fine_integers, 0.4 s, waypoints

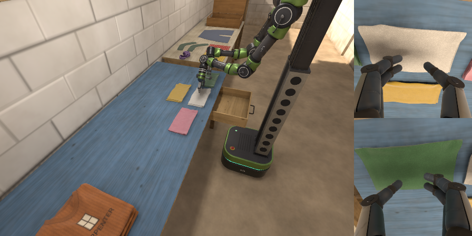R 532 -180 889, 0 0 -100, -2 100 0, 44, tips 0 -31 145, 12 30 146, -12 30 146. L 532 135 887, 0 0 -100, 1 100 0, 44, tips 0 31 146, 12 -30 147, -12 -30 146. Base. Camera 211 1416 1725, 29 -69 -67, -93 -38 -2
53154,-18035,88865,-266,31388,-31,4405,0,-3100,14538,1152,3026,14621,-1152,3004,14635,53203,13482,88650,172,31397,19,4388,0,3107,14571,1151,-2987,14670,-1151,-2995,14649,0,0,0

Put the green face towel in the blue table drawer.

53146,-18575,82179,120,31366,39,4451,0,-3151,14536,1152,3038,14614,-1152,3014,14629,53386,13168,88687,34,31409,22,4432,0,3156,14569,1152,-2998,14664,-1152,-3006,14643,5,-1,0
